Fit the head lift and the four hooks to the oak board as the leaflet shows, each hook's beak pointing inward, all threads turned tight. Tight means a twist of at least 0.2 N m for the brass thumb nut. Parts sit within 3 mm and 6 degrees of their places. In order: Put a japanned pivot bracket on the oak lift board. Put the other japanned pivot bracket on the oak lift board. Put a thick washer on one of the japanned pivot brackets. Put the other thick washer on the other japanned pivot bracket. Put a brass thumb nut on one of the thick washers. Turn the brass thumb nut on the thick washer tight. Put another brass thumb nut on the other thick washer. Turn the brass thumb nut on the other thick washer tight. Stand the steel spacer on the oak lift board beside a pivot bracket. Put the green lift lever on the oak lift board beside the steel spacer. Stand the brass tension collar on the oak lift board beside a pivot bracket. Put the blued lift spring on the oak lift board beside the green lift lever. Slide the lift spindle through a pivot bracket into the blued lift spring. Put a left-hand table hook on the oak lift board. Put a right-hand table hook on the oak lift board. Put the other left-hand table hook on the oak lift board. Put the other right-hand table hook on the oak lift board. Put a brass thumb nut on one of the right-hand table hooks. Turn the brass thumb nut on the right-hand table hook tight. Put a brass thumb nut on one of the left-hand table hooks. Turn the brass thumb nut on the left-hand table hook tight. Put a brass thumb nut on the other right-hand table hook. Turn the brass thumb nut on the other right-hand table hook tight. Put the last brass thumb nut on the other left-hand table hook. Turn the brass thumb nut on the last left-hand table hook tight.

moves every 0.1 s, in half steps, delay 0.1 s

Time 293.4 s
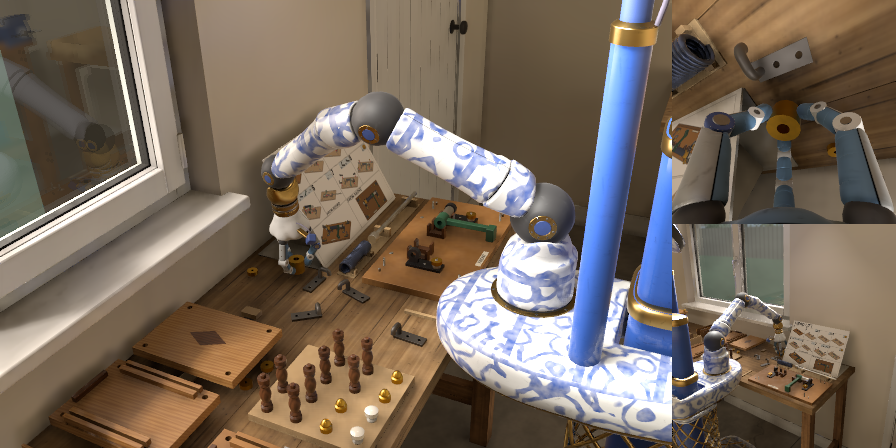C528 R469718601508599513401509490033t500476647i522513647m478513646e516612548

R498446457t500509497i489492495m510494496
R504454449
R518462453i488492495e519462461
R545472473
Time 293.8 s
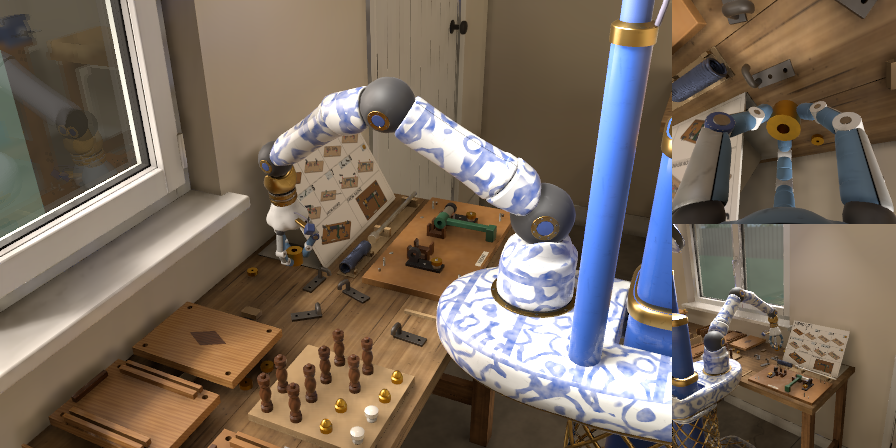C528 R469706591508599513401509490033t500477647i522513647m479513646e520603541

R574480495t500509496
R599488519500502500500
R614494530
R619498533499502498500
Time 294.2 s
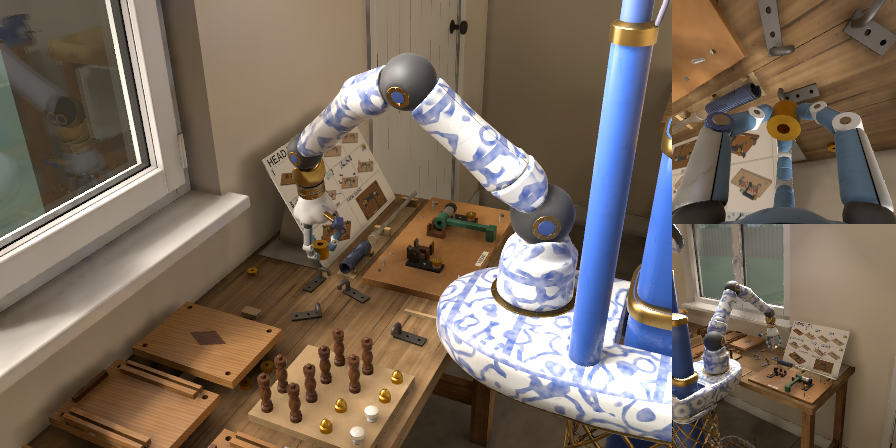C528 R487703591507599513401508491033t500477647i522513647m479513646e528592538

R620498538
R620498538500504497500
R622498536
R619498536
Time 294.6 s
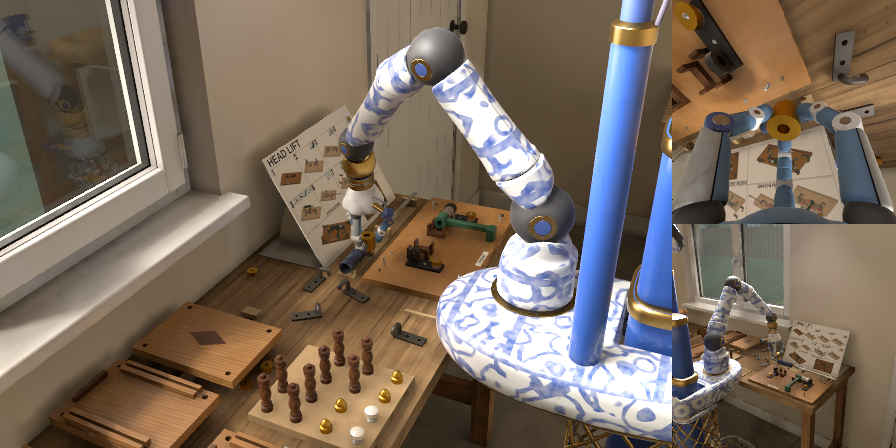C528 R514703599508599513401509493033t500477647i522513647m479513646e540584543

R619496536499502498500
R622496536e543482524
R622498536502504499500
R619498536
